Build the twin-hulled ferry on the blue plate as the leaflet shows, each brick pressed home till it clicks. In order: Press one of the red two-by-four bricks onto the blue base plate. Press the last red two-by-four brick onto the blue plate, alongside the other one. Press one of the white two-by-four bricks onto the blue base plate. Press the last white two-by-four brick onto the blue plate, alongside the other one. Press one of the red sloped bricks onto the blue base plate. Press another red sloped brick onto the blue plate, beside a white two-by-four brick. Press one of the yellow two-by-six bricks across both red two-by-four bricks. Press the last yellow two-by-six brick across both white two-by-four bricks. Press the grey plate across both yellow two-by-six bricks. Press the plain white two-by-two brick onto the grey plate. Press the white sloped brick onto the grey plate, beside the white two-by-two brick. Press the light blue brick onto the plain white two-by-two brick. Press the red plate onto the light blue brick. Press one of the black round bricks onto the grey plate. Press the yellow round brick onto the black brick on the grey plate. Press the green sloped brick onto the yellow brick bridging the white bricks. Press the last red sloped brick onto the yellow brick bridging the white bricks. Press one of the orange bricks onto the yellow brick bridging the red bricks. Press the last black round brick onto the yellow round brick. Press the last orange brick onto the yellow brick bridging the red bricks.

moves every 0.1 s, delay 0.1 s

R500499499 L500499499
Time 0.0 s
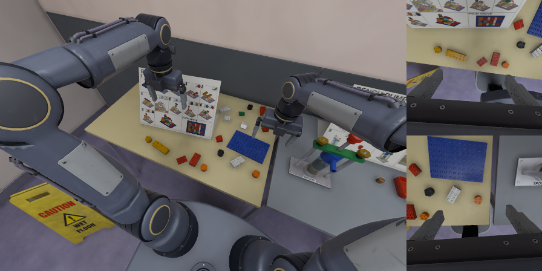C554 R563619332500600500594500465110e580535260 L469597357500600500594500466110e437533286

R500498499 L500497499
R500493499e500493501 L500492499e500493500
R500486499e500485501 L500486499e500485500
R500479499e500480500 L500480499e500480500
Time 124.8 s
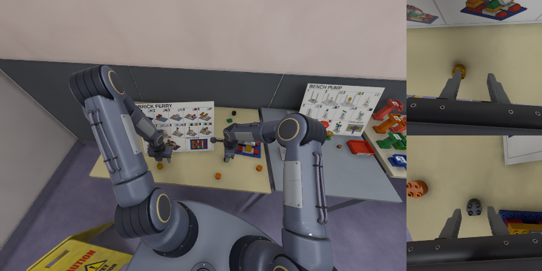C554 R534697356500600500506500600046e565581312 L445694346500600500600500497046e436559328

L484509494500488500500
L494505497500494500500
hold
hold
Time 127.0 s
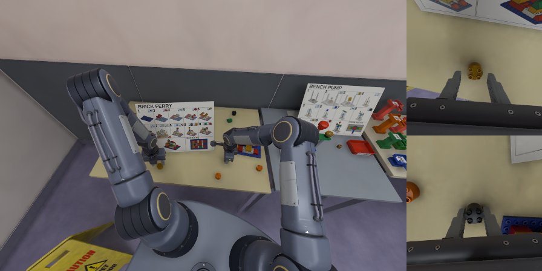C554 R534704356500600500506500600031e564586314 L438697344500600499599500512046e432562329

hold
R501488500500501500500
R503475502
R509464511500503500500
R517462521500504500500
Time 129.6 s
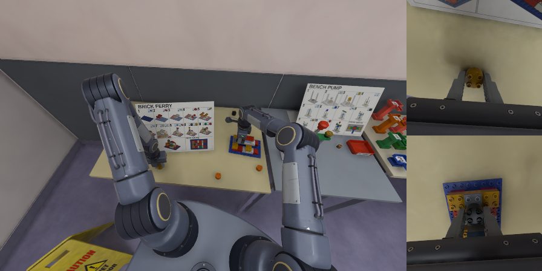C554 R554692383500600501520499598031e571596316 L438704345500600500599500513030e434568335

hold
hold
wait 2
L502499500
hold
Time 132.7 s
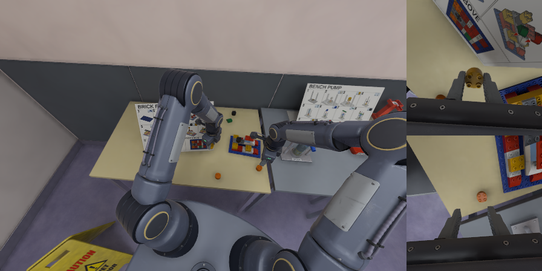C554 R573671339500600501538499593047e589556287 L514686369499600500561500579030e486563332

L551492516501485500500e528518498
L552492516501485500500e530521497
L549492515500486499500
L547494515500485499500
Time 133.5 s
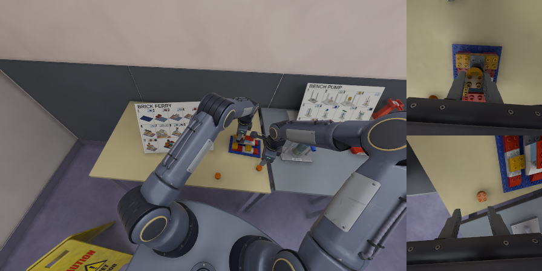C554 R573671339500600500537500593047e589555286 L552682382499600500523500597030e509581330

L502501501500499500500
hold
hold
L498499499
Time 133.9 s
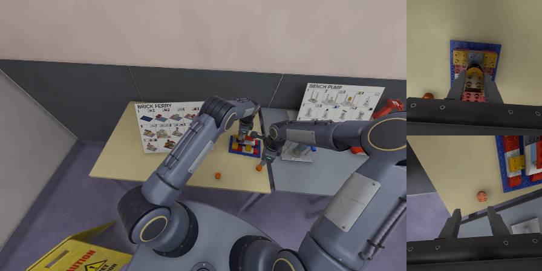C554 R573671339500600500537500593047e589555286 L554683383499600500520500598030e511584330

hold
hold
R498500499
hold
hold
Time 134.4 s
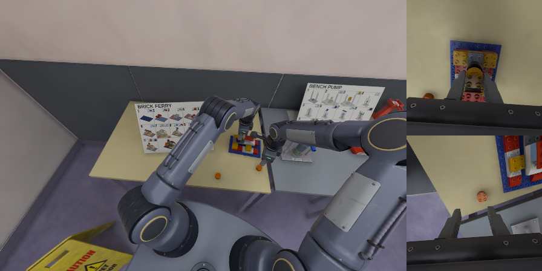C554 R573671339500600500538500593047e589555287 L553683383499600500520500598030e511583330

hold
L499503500500499499500
L498506500
L498506500
L499503499
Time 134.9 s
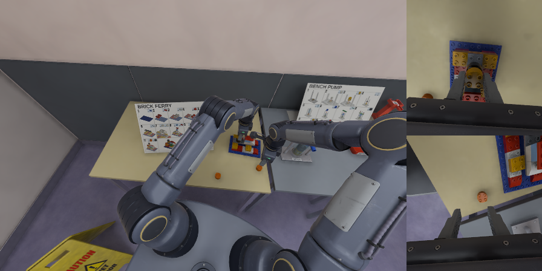C554 R573671339500600500537500593047e589555287 L553684383500600500520500598030e511584331

L499502499
L499503499
L499505499
L499508499
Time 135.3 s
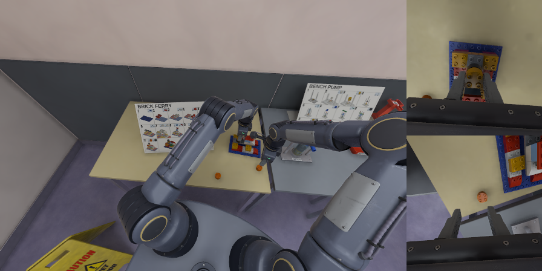C554 R573671339500600500537500593047e589555287 L553686383500600500520500598030e511585331

L499510499
L499510499
L499510499
hold
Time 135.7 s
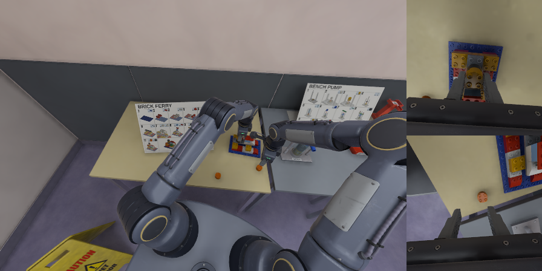C554 R573671339500600500537500593047e589556287 L553687383500600500520500598030e511586332

hold
L499505499
L499500499500500500511
L499499499
R499498499
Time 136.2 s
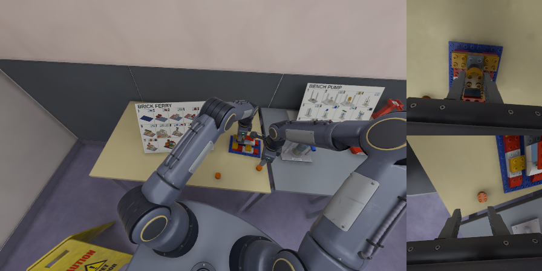C554 R573671339500600500538500593047e589556287 L553686383500600500520500598030e511586332

hold
L499497499
L499488499
L498477499
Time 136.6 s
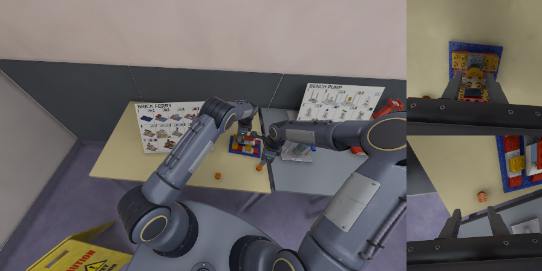C554 R573671339500600500537500593047e589555287 L553686383500600500520500598041e511585331

L490465498500498500500
L480457498500496500505
L472456497500495500500
L467459496500495500500
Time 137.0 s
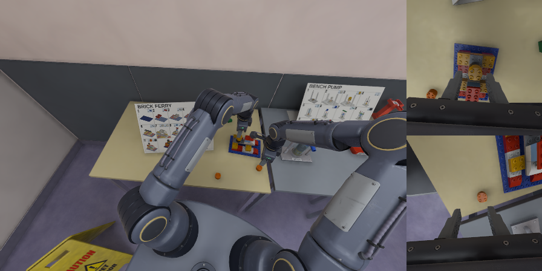C554 R573671339500600500537500593047e589555287 L549672382500600500517500599041e506574328

L464459497500495500500
L464460497500494500500
L463459497500494501500
L464461496499495501500
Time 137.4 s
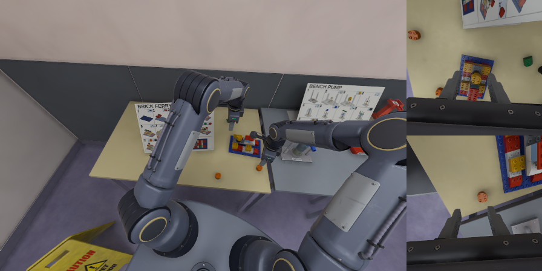C554 R573671339500600500537500593047e589555287 L534654381501600501508499600046e495558323

L465461496499495500500
L464460497500494500500
L467464496500494501500
L471468497500495501500
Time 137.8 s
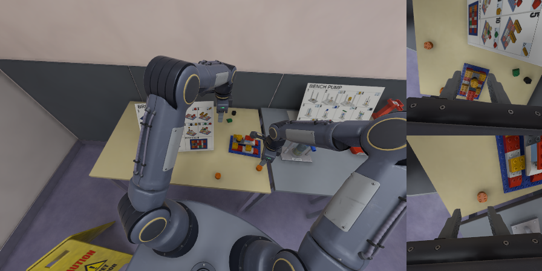C554 R573671339500600500537500593047e589555287 L518637380501600500500500600046e483546316

L479476498500495500500
L487486498499496500500
L494493498
L498497499
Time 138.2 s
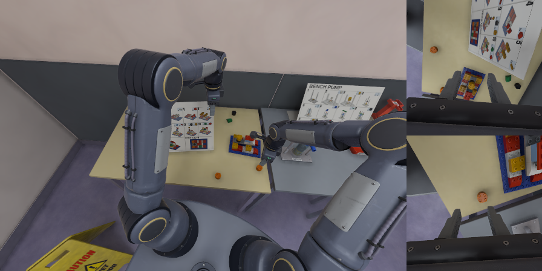C554 R573671339500600500537500593047e589555287 L509626379500600500493500600046e477542312

hold
hold
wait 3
L499500498
hold
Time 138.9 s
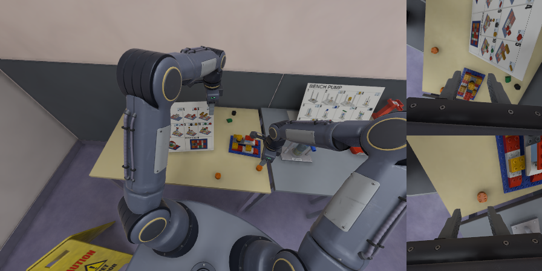C554 R573671339500600500537500593047e589555287 L508626379500600500492500600046e476542312

hold
hold
B503503498
B512510491
B525520482
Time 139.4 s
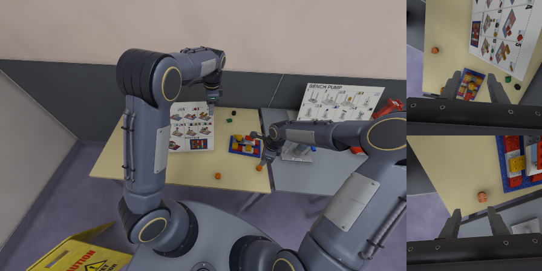C554 R573671339500600500537499593047e589555287 L508626379500600500492500600046e476541312

L499501503500500500500 B535528476
B539532473
B537530474
B529524479
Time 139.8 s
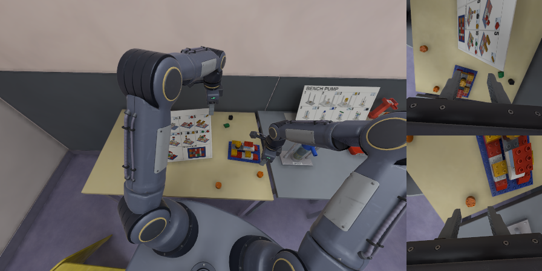C554 R573671339500600500537500593047e589556287 L508626379500600500492500600046e477542312

B517514487
B509506495
L501498496 B512507497
B524514495
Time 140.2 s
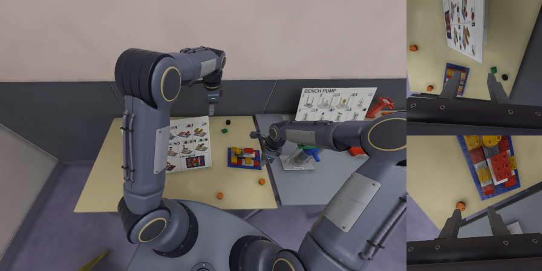C554 R573671338501600500537500593047e590555286 L508626378500600500492500600046e476541311

B536521492
B542524492
B542524491
B535520492
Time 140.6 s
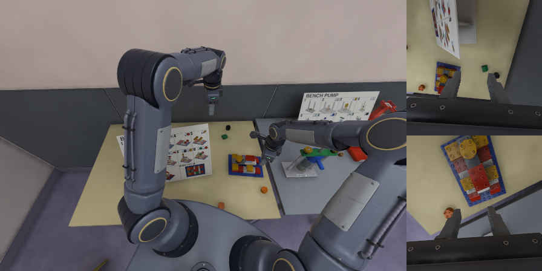C554 R573671339500600500537500593047e589556287 L508626379500600500492500600046e477542312

B521513495
hold
hold
hold
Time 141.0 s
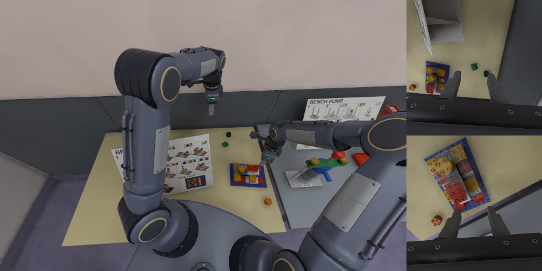C554 R573671338501600500537500593047e589555285 L508626378500600500492500600046e476541310

hold
hold
hold
hold
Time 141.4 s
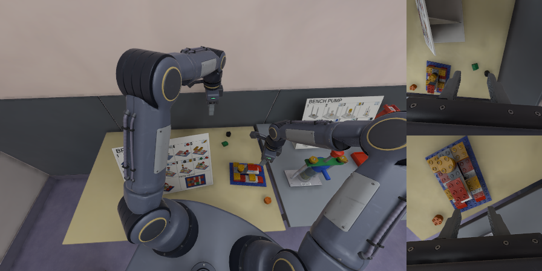C554 R573671339500600500537500593047e589556287 L508626379500600500492500600046e476541312

R493503507500495500500
R485508516500490500500
R477513526500486500500
R471516533500484500500
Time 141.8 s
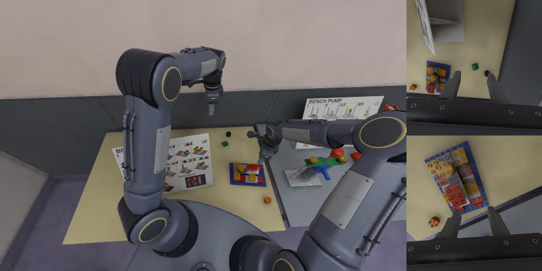C554 R570673343500600500530500595047e588558290 L508626379500600500492500600046e476541312

R468518536500483500500
R467518536501483500500
R468518536501483500500
R468518537501483500500
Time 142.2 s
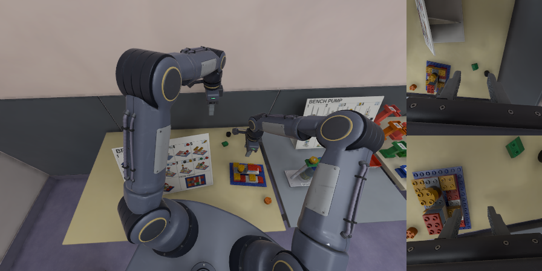C554 R557681358500600500505500600047e581571303 L508626379500600500492500600046e476541311

R468518537500483500500
R467519537500483500500
R470519534501483500500
R474519529501483500500
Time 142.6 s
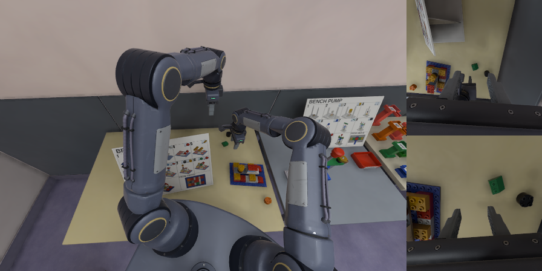C554 R542689374500600499479501598047e570589314 L508626379500600500492500600046e476541311

R483515519501486501500
R491511510501489500500
R497505504501494500500
hold
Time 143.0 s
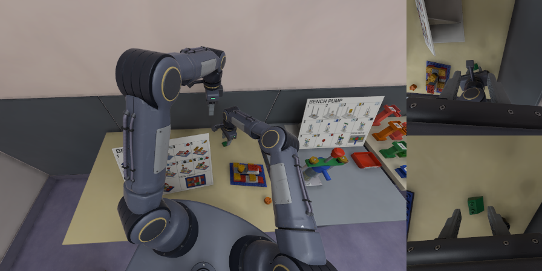C554 R534696383500600500459500591047e560603317 L508626379500600500492500600046e476541311

hold
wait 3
R501499499
hold
hold
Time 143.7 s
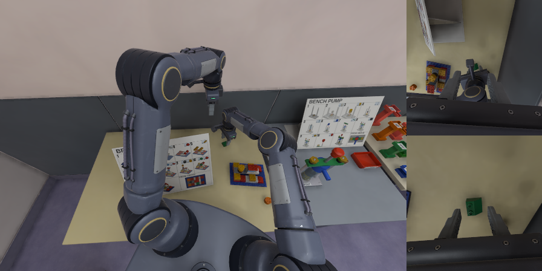C554 R534697384500600500457500590047e560604318 L508626379500600500492500600046e477541311

hold
R501506499
R501513499
R500517499
R500515499
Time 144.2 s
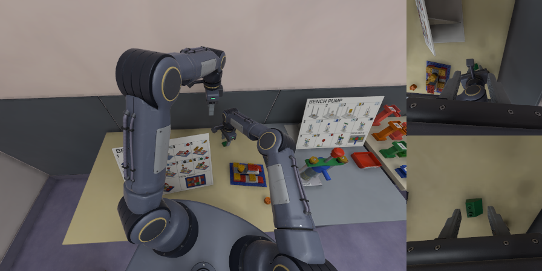C554 R534700384500600500457500590047e560607318 L508626379500600500492500600046e477541311

R500511498
R500506499
R500503499
hold
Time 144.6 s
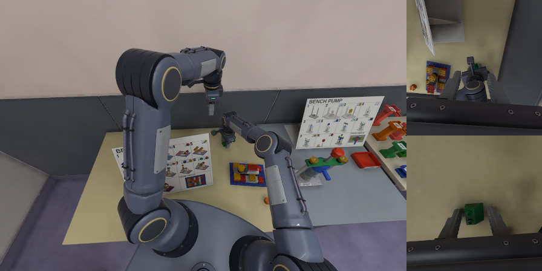C554 R534705384500600500457500591047e559611318 L508626379500600500492500600046e476541311

hold
R500499499500500500475
hold
hold
hold
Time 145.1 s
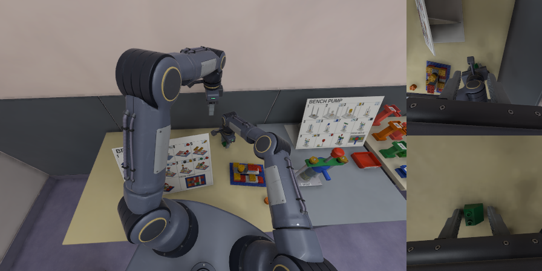C554 R534706384500600500458500591047e558611318 L508626379500600500492500600046e477541311

hold
hold
hold
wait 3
R501490498501503500500 L490506498
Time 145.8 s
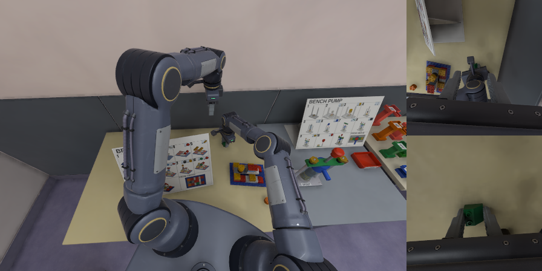C554 R534706384500600500457500591031e558611318 L508626379500600500492500600046e477541311

R502479497501508500500 L478513498
R504468492500517500500 L466520497
R507464485499526500500 L457525497
R511466477500530500500 L453528496
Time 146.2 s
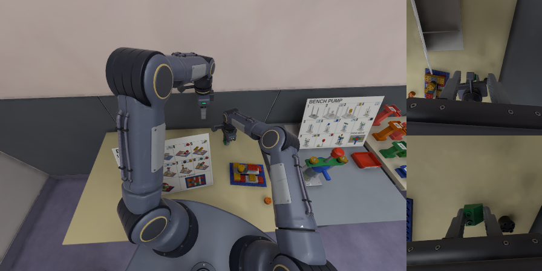C554 R536696382500600501476499597031e561602317 L497633378500600500492500600046e473541311

R514473470500530500500 L454527496
R518479465499531500500 L453528496
R520484463499531500500 L452528497
R520487461500531500500 L452529497
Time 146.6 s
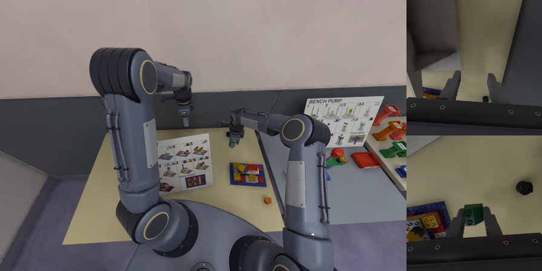C554 R542685369500600500522500598031e568582312 L476646377500600500493500600046e465541314

R519488462500530500500 L454528497
R519488461499531501500 L453528496
R519488462499531501500 L453527496
R520488461500531500500 L452528497
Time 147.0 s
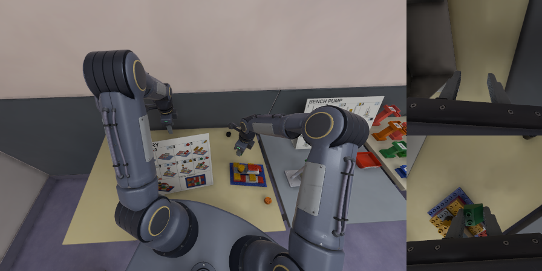C554 R551680352500600500564500577031e573567303 L455659376500600500492500600046e457545319

R518488462500530500500 L454528497
R519489462499530500500 L454528497
R519492463499530500500 L454528497
R519498464500531500500 L452529496
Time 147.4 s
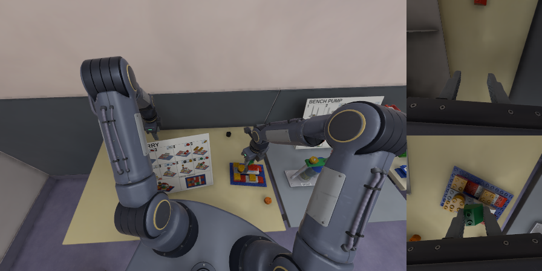C554 R559675336500600500592500540031e574554293 L435672375500600500492500600046e448552325

R516504469500530500500 L453528497
R510509480500525500500 L453528497
R504511491500519500500 L455528497
R501507497500511500500 L457528497
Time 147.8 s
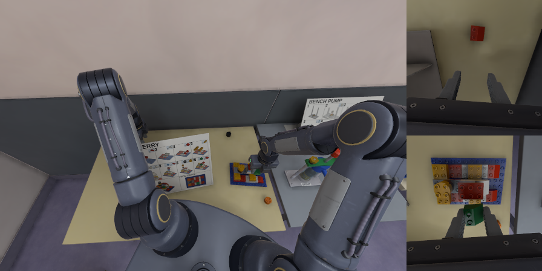C554 R565677326500600500600500500031e573550288 L414685373500600500492500600046e437562331

R501502499 L463526497
L475520497
L486514498
L495507499
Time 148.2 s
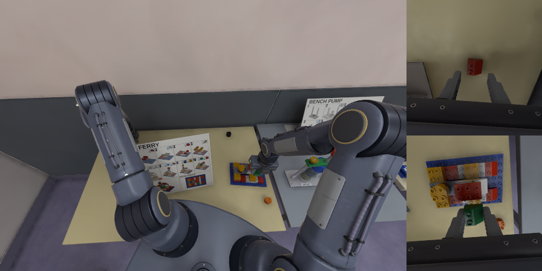C554 R565679325500600500600500494031e572550289 L400696372500600500492500600046e427573334

hold
hold
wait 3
L501498499
hold
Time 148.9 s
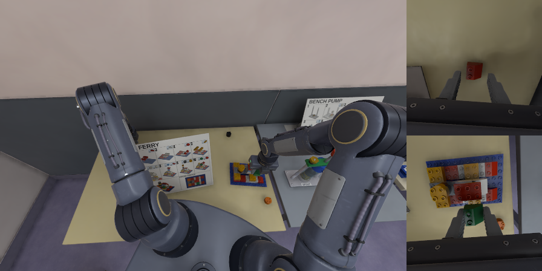C554 R565679325500600500600500494031e572551289 L399697372500600500492500600046e425575334

hold
hold
R500508499 L500506499
R500517499499500501500 L500513499
R501519499 L500516499
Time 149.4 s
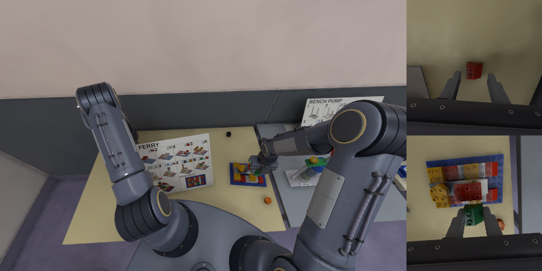C554 R565680326500600500600500494031e572551290 L399698373500600500492500600046e425576335

R501519499 L501514499
R501519498 L501510499
R501518499 L500505499
R500512500 L500502499
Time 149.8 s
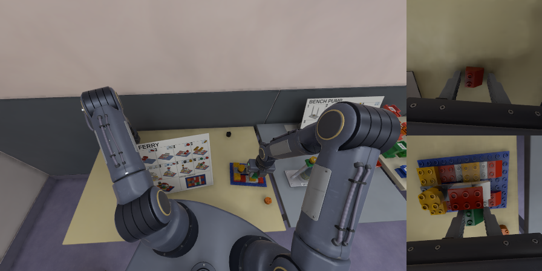C554 R565689325499600499600501494031e572558296 L399704373500600500492500600046e424580337

R500505501 L500501499500500500475
R501501500
R501501499
R500501499
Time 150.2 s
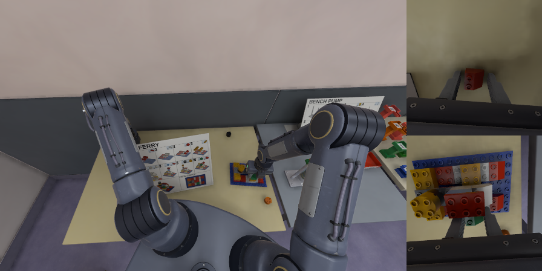C554 R565693326499600499600501494031e572561299 L399706373500600500492500600041e424581337

R500502499
R501502499
R501503499
R501505499
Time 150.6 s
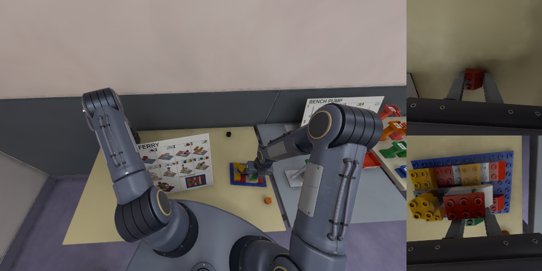C554 R565694326499600499600501494031e572561299 L399706373500600500492500600031e424581337

R501508499
R501510499
R501510499
hold
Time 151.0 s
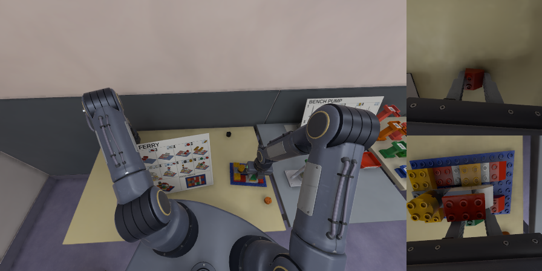C554 R566695326499600499600501494031e572562301 L399706373500600500492500600031e424582338

hold
R501505499
R501500499500500500510
R501499499
R500499498
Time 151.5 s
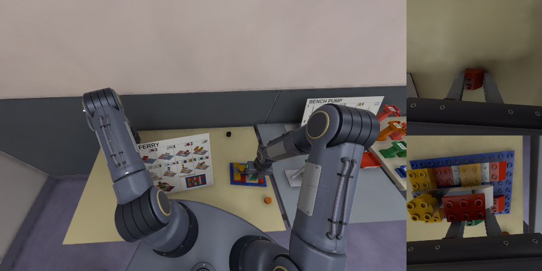C554 R566694326500600499600500494031e571562300 L399705373500600500492500600031e424581337

hold
hold
hold
R501498499 L501497499
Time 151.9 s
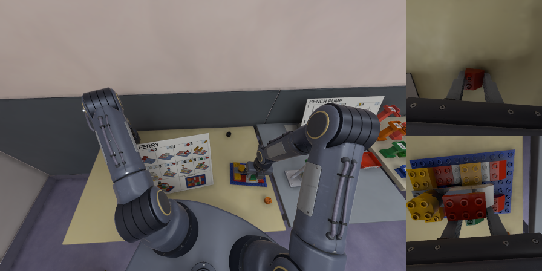C554 R565694326500600499600500494041e571562300 L399705373500600500492500600031e424581337

R501488499501501500500 L503489499501502500500
R501477498501502500500 L508479501501504500500
R503469493500502500500 L523476505500508500500
R507467487500502500505 L538478509499512500500e520482500
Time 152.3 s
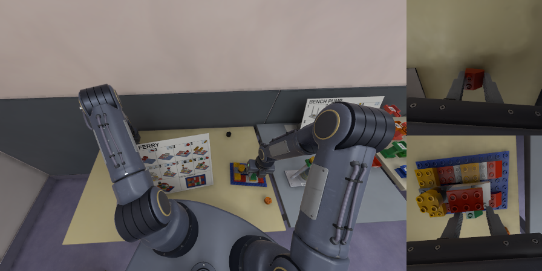C554 R566688325500600500600500492041e572558296 L401700373500600501497499600031e425577336

R514480477500502500500 L548483512500513500500
R519498468500502500500 L551489513500513500500
R521515463500502500500 L552492514500513500500
R522525462500502500500 L552493514500513500500
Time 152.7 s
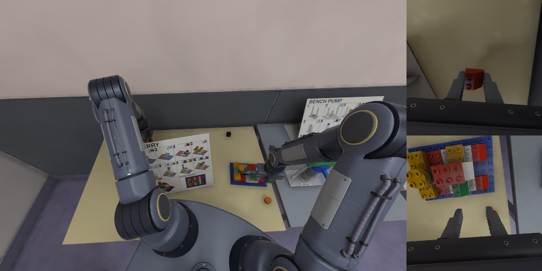C554 R572682315500600500599500489041e575550288 L422694379500600500517500599031e435571337

R521528464500502500500 L551493514500513500500
R518526470500502500500 L551493513500513500500
R512521479 L551493513500513500500
R506515487500501500500 L551492513500513500500
